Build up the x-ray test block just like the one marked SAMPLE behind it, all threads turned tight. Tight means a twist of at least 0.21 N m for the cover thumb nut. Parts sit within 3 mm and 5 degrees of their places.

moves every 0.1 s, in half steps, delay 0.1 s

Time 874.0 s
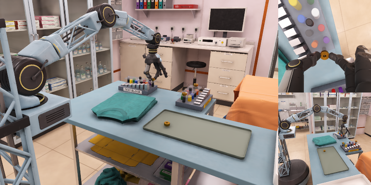C520 R526613627503600504585496552022t500477675i530603673m500522678r470600674e453509540

R500500498498592500500r500496502
R500500498498592500500
R500500498500592500500
R500500498500592502500
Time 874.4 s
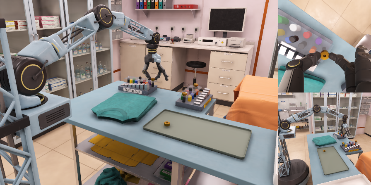C520 R526613627504600501599496490022t500476676i530603674m500522678r470595676e449511543

R500500498500592502500
R500500498498590502500
R500500498498590500500
R502500498498590500500
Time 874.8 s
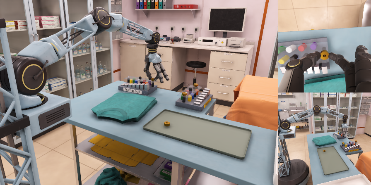C520 R526613627504600499573496432022t500476676i530603674m500521678r470594677e447515546

R502500498500588502500
R500500498500588502500
R500500498500588502500
R500500498500590500500
